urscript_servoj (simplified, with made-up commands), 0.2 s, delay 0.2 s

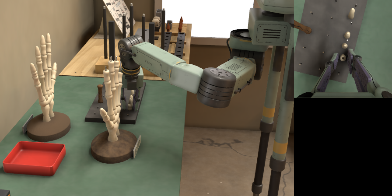R joints -77 95 81 122 74 81 29, 634 51 842, 7 -25 -97, -96 -28 0, 27. Torso joints 588. Base. Camera 386 1456 1491, 12 -91 -40, -99 -14 1
servoj([-1.3487, 1.6605, 1.4174, 2.1206, 1.2838, 1.4223, 0.5096])
rq_move(198)
set_torso([0.588])
set_base([0.000, 0.000, 0.0000])

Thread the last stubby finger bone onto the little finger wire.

servoj([-1.3481, 1.6644, 1.4179, 2.1252, 1.2898, 1.4208, 0.5050])
rq_move(239)
set_base([0.000, 0.000, -0.0001])
